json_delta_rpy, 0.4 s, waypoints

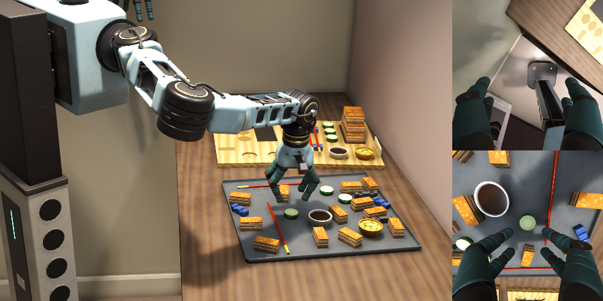R 308 -489 58, 5 8 -100, -85 53 0, 43, tips 19 -30 131, 19 30 131, -19 30 131, -19 -30 131. L 349 218 336, 0 0 -100, 0 -100 0, 112, tips 19 66 131, 19 -66 131, -19 -66 131, -19 66 131. Base. Camera -676 -1403 789, 59 69 -43, 76 -65 2

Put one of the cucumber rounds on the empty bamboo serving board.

{"right": {"position": {"x": 0.0, "y": 1.1, "z": -29.2}, "rotation": {"roll": -0.4, "pitch": 0.6, "yaw": 0.6}, "grip": 0.38, "thumb": {"thumb_x": 0.0, "thumb_y": -0.1, "thumb_z": 0.0}, "index": {"index_x": 0.0, "index_y": 0.4, "index_z": 0.0}, "middle": {"middle_x": 0.0, "middle_y": 0.4, "middle_z": 0.0}, "ring": {"ring_x": 0.0, "ring_y": -0.4, "ring_z": 0.0}}, "left": {"position": {"x": -0.1, "y": -0.2, "z": 0.1}, "rotation": {"roll": 0.0, "pitch": -0.1, "yaw": 0.0}}, "base": {"forward": -0.1, "left": 0.1, "turn_left": 0.0}}
